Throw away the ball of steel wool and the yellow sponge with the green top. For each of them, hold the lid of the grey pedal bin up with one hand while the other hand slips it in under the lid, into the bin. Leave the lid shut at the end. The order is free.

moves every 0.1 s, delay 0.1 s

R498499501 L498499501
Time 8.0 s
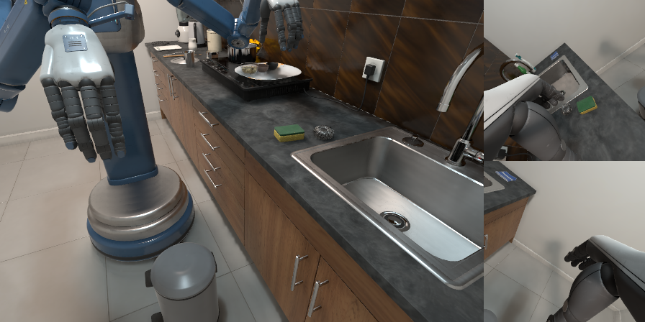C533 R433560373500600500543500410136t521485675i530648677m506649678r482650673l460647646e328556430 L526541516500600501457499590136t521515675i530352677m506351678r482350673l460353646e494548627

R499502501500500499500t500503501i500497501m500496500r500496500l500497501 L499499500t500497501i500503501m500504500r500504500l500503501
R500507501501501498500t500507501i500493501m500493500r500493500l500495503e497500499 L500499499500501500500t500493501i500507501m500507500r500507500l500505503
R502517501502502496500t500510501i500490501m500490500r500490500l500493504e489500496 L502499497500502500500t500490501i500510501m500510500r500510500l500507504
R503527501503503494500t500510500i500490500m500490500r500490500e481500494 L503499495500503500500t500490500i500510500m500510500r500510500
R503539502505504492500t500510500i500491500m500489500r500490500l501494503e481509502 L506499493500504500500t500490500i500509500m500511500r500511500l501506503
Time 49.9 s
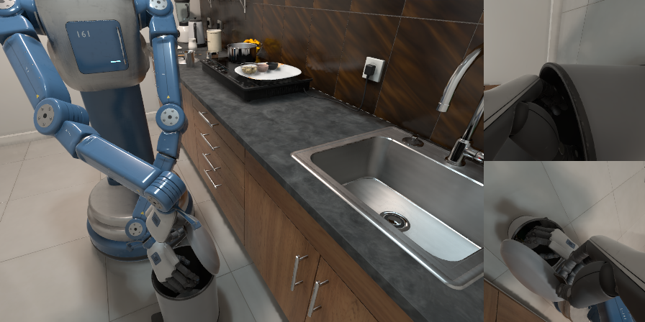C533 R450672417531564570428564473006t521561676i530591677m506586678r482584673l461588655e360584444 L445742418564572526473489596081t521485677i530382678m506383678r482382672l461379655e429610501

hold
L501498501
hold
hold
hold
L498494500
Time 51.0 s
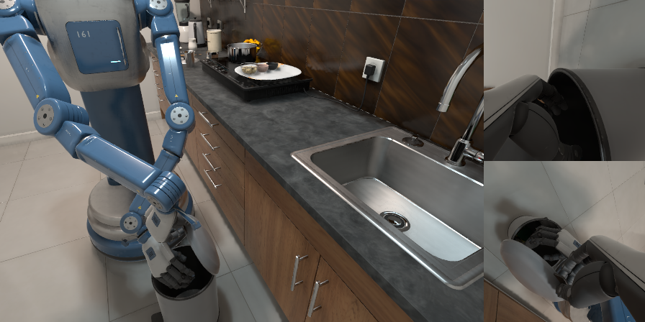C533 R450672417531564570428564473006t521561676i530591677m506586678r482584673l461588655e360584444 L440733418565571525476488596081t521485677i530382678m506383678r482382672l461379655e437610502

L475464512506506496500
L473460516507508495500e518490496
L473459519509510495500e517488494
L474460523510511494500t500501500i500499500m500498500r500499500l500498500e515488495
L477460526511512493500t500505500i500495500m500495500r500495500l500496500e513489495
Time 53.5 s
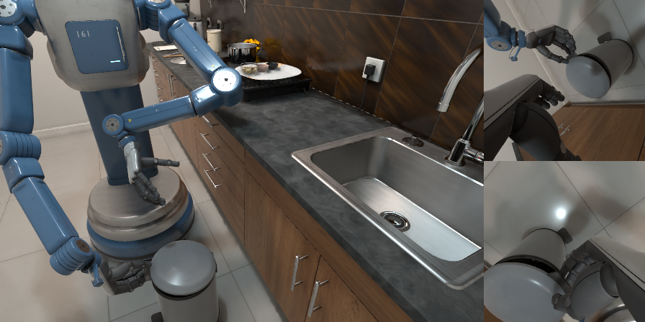C533 R410717403570540559464591481034t521540677i530597678m506594678r482594673l460597655e308613447 L429656457588547503523451584136t521515675i530353678m506351678r482350673l461357648e485578504

R496510500499502498500i500498500
R496510500499501498500i500497500
R497508500499501498500
R498505500m500498500
R499504500m500499500
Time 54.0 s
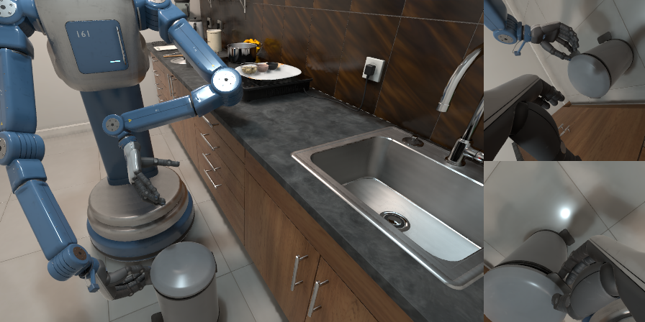C533 R408723402573538557468593481032t521540677i530594678m506593678r482594673l460597655e310614449 L429656457588547503523451584136t521515675i530353678m506351678r482350673l461357648e485578504

R499503500499501499500
R499503501m500501500
R499503501i500498499
R500503501500501499500
R499503501
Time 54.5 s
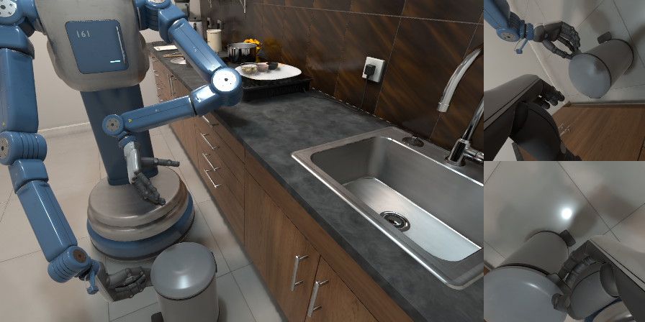C533 R408726402574537556469593480032t521540677i530593678m506593678r482594673l460597655e312614450 L429656457588547504523451584136t521515675i530353678m506351678r482350673l461357648e485578504

R498503501
R499503500500500499500i500499500
R498503500t500498500i500501500m500502500r500501500l500501500
R494501499t500496500i500505501m500504500r500504500l500504500
R487500497499501500500
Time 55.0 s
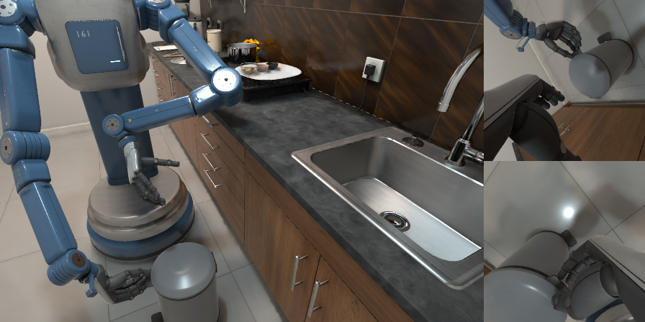C533 R408728402575535556470594481033t521539677i530593678m506594678r482595673l460598655e315613449 L429656457588547503523451584136t521515675i530353678m506351678r482350673l461357648e485578504

R476498492i500503500
R467496488r500500499l501500500
R460490484t500497500i500503500m500503500r500503500l501503500e473496491
R456485482t500493500i500507500m500507500r500507500l500507500e468495490
R459483482t500490500i500510500m500510500r500510500l500510500e472495491
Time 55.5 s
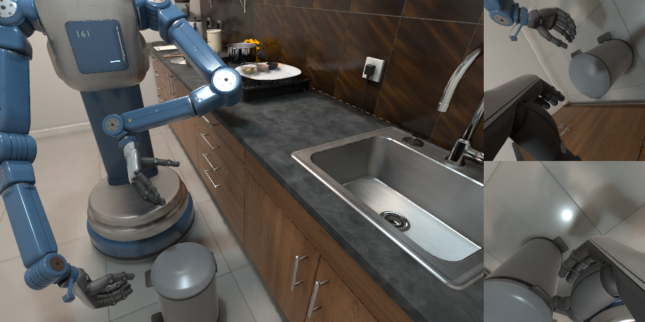C533 R392726395576536555470593480042t521535677i530598678m506599678r482600673l461602655e304614448 L429656457588547504523451584136t521515675i530353678m506351678r482350673l461357648e485578504

R467485486t500489500i500511500m500511500r500510500l500510500e480496493
R478489490t500489500i500511500m500510500r500510500l500510500
R486493494t500489500i500510500m500510500r500510500l500510499
R494496498t500489500i500510500m500510500r500511500l500511499 L500499501
Rt500489500i500511500m500511500r500511500l500511499
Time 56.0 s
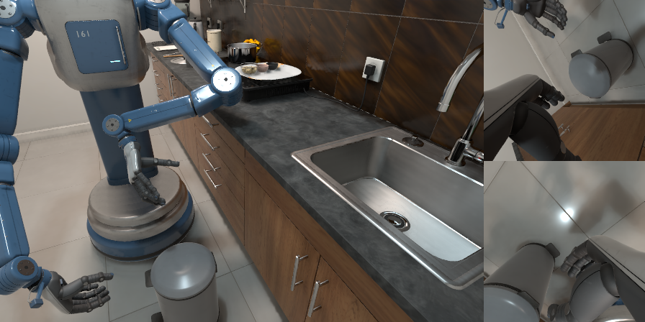C533 R379721389576536555470593480076t521518677i530616678m506616678r482616673l461619655e291613446 L429656457588547504523450584136t521515675i530353678m506351678r482350673l461357648e485578504

Rt500490500i500510500m500510500r500510500l500508499
hold
hold
hold
R501499501l500501500
R502499501 L500500501
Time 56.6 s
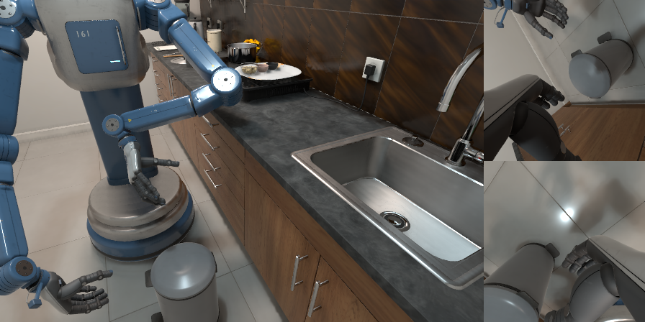C533 R379721389576535555470594481099t521506677i530627678m506627678r482628673l461629654e291613446 L429656457588547503523450584136t521515675i530353678m506351678r482350673l461357648e485578504

hold
hold
hold
hold
hold
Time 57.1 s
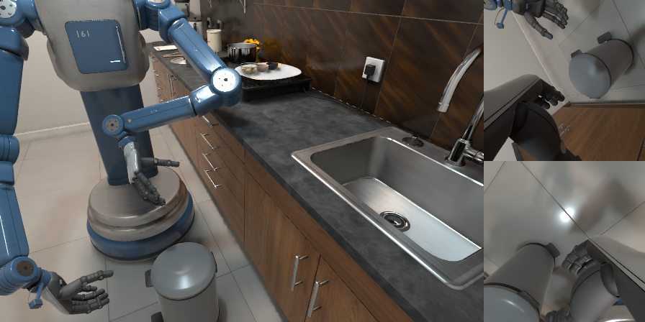C533 R379721389576535555470594481100t521506677i530627678m506627678r482628673l461630654e291613446 L429656457588547504523450584136t521515675i530353678m506351678r482350673l461357648e485578504

hold
hold
hold
hold
hold
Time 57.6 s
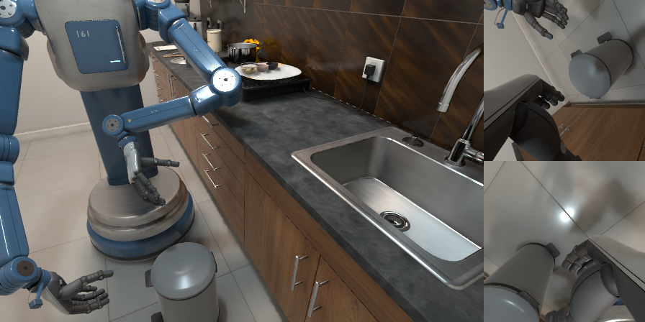C533 R379721389576535555470594481100t521506677i530627678m506627678r482628673l461630654e291613446 L429656457588547504523450584136t521515675i530353678m506351678r482350673l461357648e485578504

done
